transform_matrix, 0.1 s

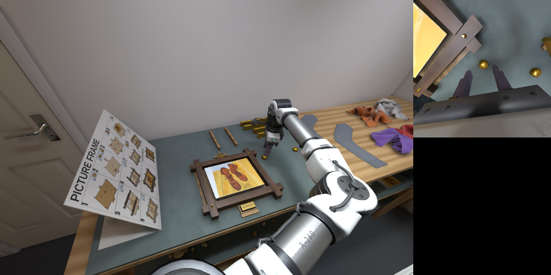R 674 -456 913, -1 0 -100, 86 -50 -1, 46. Base. Camera 251 -25 1428, 74 -23 -64, -30 -96 0
matrix: 0.504 0.864 -0.013 0.674 0.864 -0.504 0.001 -0.456 -0.006 -0.012 -1.000 0.913; gripper: 0.046
base: 0.000 0.000 0.000

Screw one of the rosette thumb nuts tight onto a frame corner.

matrix: 0.504 0.863 -0.011 0.676 0.863 -0.504 -0.005 -0.458 -0.010 -0.007 -1.000 0.908
